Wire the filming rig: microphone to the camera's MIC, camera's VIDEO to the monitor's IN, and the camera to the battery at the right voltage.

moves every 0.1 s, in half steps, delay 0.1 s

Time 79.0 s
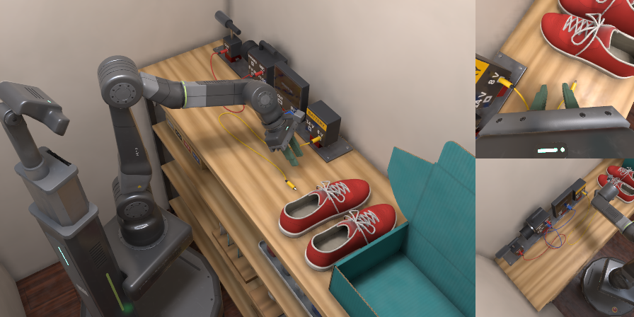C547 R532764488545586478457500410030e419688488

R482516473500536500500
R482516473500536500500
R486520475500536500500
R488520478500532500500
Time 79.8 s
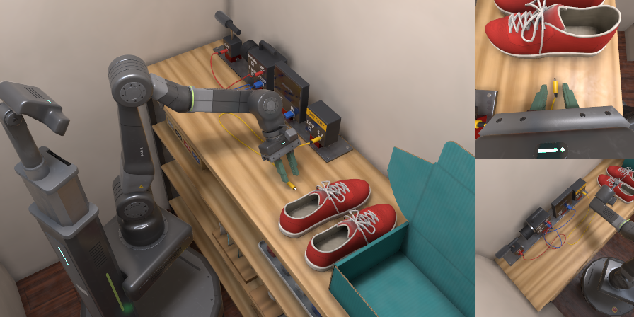C547 R527771478531586460421500438030e424689489

hold
R498498502
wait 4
R500508498
R500520498
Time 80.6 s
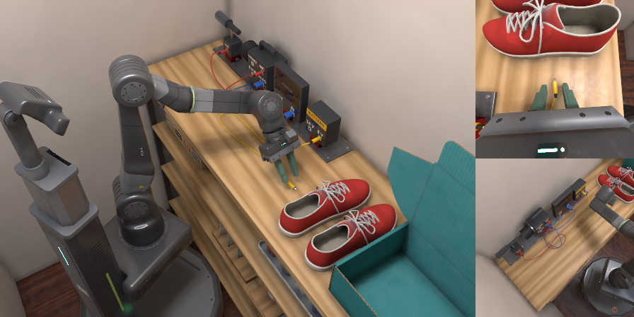C547 R527772478531586460421500439030e425689490

R500528498
R500530500
R500522500
R498512500
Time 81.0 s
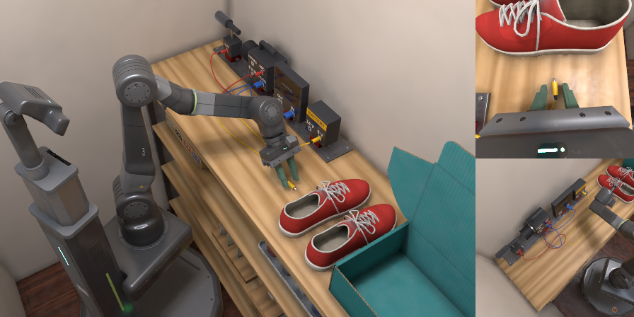C547 R528777478531586460421500439030e427689490

R498504500
hold
hold
R498502500502502500470
hold
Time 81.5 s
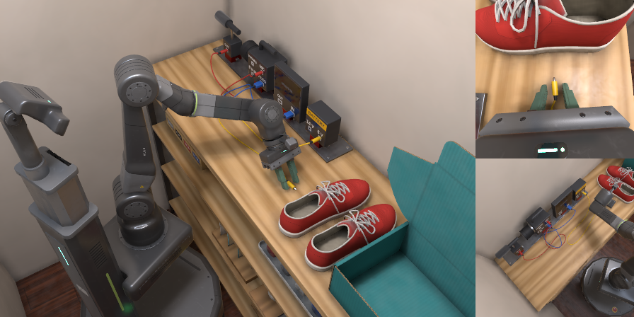C547 R528779477531586460421500439030e428689490

R498502500500500500500
hold
hold
R502502502
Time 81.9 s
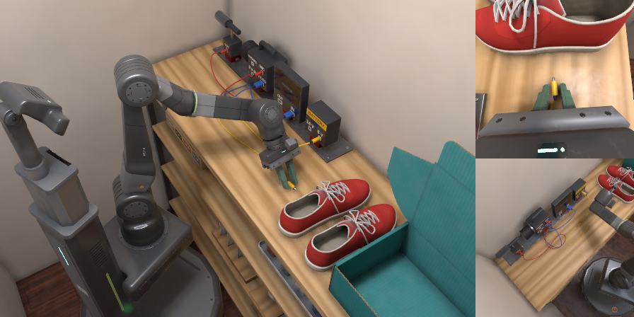C547 R527779477531586460421500439011e428689490

hold
hold
hold
R497494506500498500500
R493484515500494500500
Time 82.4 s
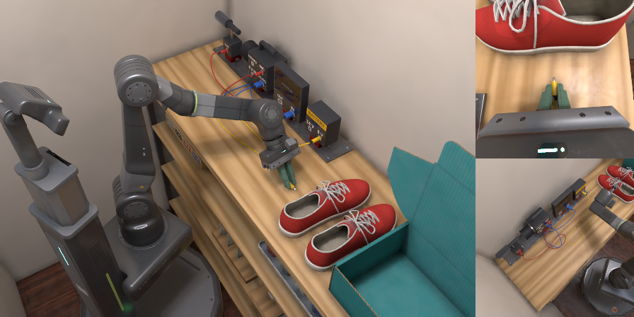C547 R528779477531586460421500439010e428689490

R484466536500484500500
R474452558500476500500
R464446577500470500500
R463448587500466500500
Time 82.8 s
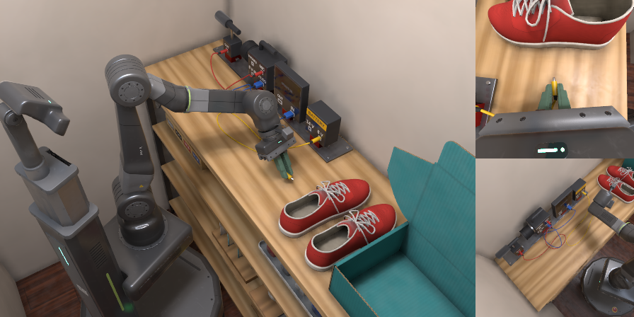C547 R525772485535586463428500431010e421688489

R460452591502464500500
R460454592502462500500
R457458594500462500500
R459462598500464500500
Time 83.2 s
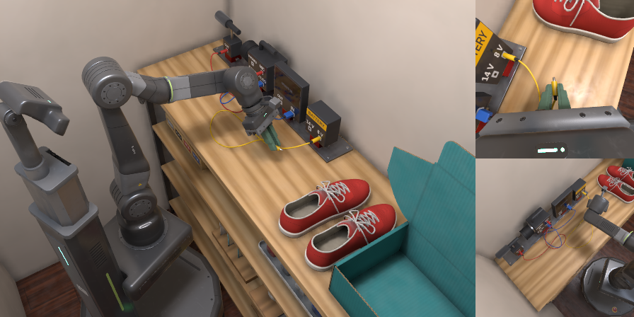C547 R516762504543586474448500414010e410687486

R459466598502464500500
R458470600502464500500
R460474601500464500500
R460476603500462500500
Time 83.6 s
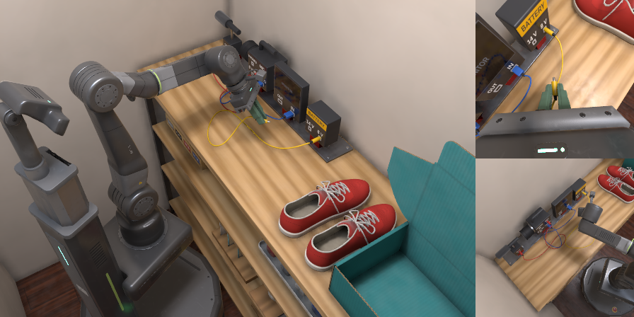C547 R508754525549586486473500404010e405687482

R460480605502462500500
R462484605502464500500
R463492607500464500500
R465498608500462500500
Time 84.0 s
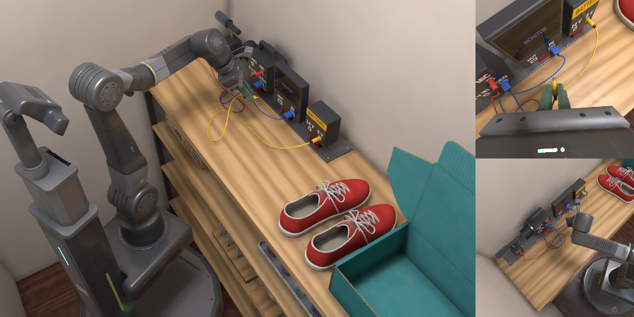C547 R499750547551586500500500400010e406687483

R469508608502462500500
R473516607502464500500
R480530606500464500500
R489542600500464500500
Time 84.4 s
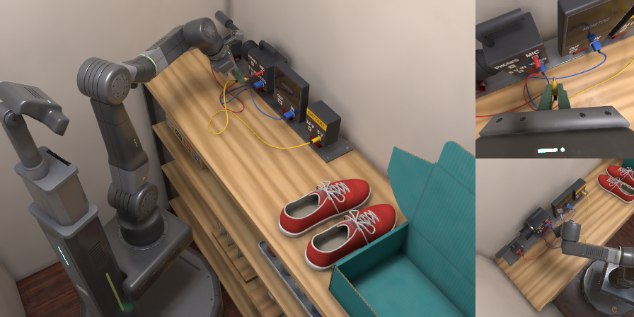C547 R492751570549586514527500404010e409687489

R504556582502466500500
R513560563502472500500
R516548539502482500500
R511530518
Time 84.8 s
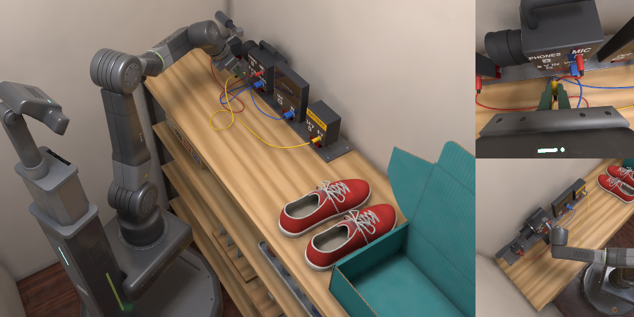C547 R492762588545586525549500413010e415689501

R505512505500498500500
hold
hold
hold
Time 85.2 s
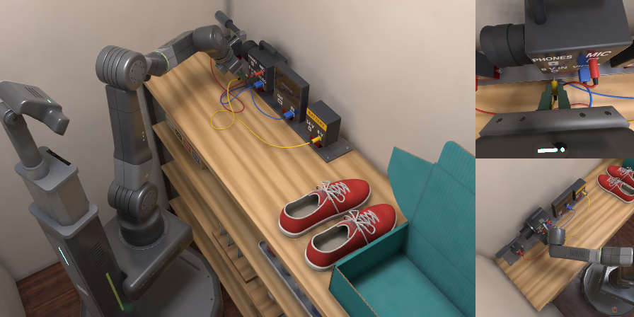C547 R494766591544586527552500415010e416689504

hold
R500500498
R501500496
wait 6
R506500501
R511500504
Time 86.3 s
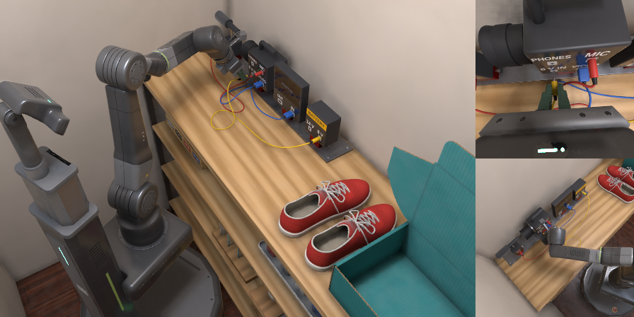C547 R494766591544586527552500415010e416689504

R517500509
R520500512500500502500
R524500512
R524500512
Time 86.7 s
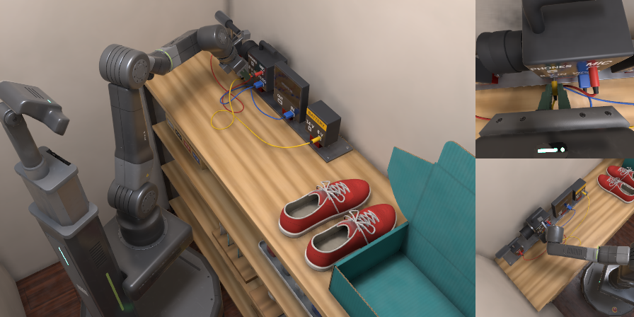C547 R497766592543586526552500415010e418690507

R522500512
R516500511
R513500508
R506500503
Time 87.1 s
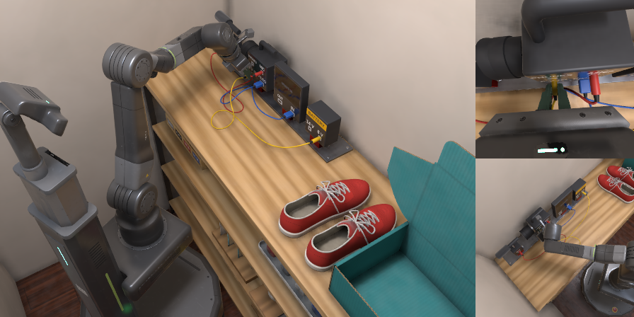C547 R499766593541587525552500415010e420691509

R502500500
R496500497
hold
R498500498500500498500
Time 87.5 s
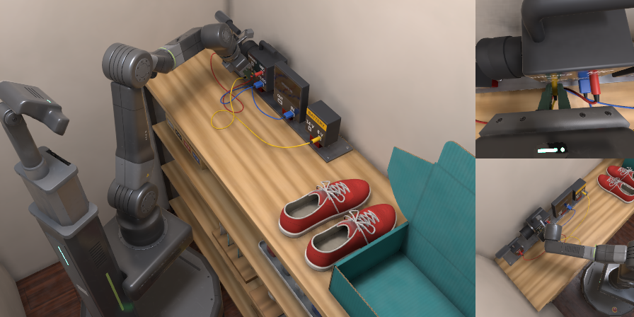C547 R499766593542587526552500415010e419691508

hold
hold
R498500498500500500520
hold
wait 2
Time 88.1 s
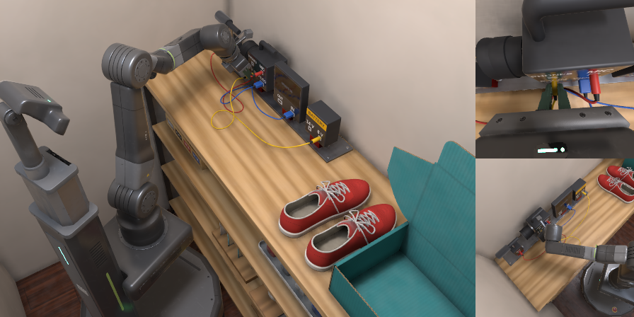C547 R499766593543586527552500415010e419690508

hold
hold
hold
hold
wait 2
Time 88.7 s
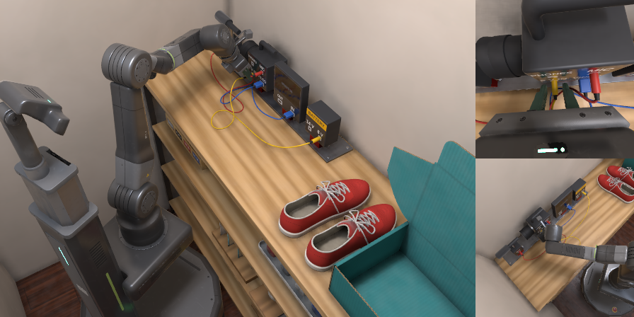C547 R498766593543586526552500415030e419690508

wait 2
R493478495
R486460489
R482454487
R476456486500500500520
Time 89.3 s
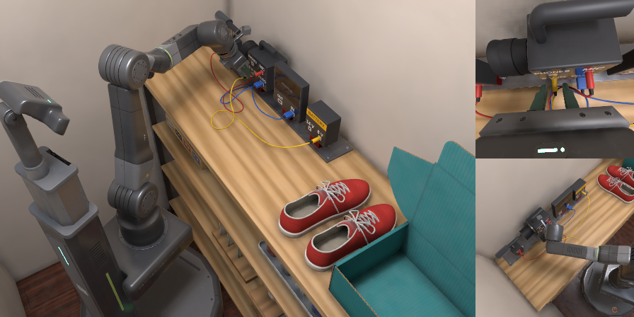C547 R497761592543586527552500415030e418690506

R459450477
R441442463
R433448456
R434460458
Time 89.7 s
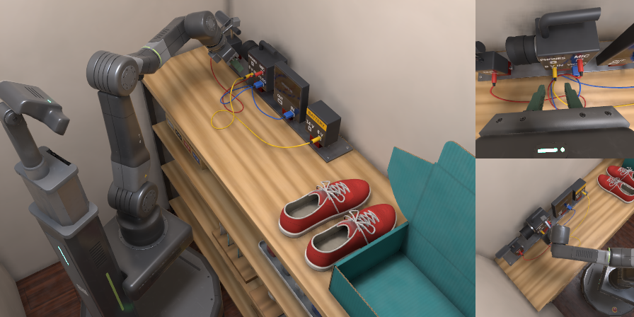C547 R487750586543586527552500415049e412688496

R452472471
R474484483
R491494494
hold
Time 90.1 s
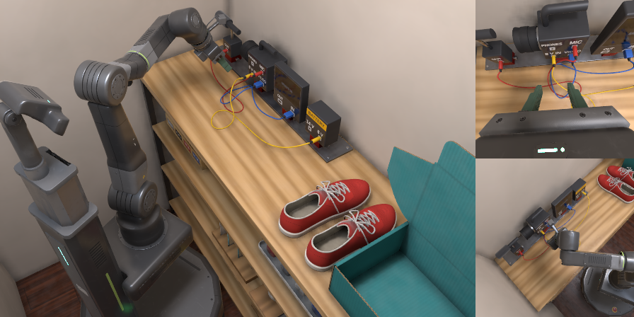C547 R478745581543586527552500415050e407687486

hold
hold
hold
hold
